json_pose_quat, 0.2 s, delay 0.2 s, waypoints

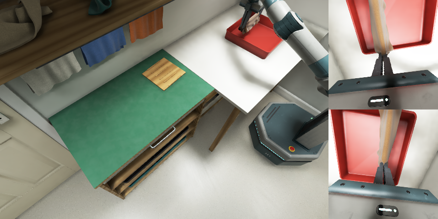R 720 -65 162, 0 0 -100, 100 0 0, 4. L 721 139 154, 0 0 -100, -100 0 0, 5. Base. Camera 293 1305 903, 37 -37 -85, -70 -71 0
{"right": {"position": [0.720, -0.065, 0.162], "rotation": [0.002, 0.708, 0.706, -0.001], "gripper": 0.004}, "left": {"position": [0.721, 0.139, 0.154], "rotation": [0.000, 0.706, -0.708, -0.002], "gripper": 0.005}, "base": [0.000, 0.000, 0.000]}

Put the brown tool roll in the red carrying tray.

{"right": {"position": [0.739, -0.112, 0.154], "rotation": [0.001, 0.707, 0.707, 0.000], "gripper": 0.000}, "left": {"position": [0.741, 0.090, 0.147], "rotation": [-0.001, 0.707, -0.707, 0.001], "gripper": 0.000}, "base": [0.000, 0.001, 0.000]}
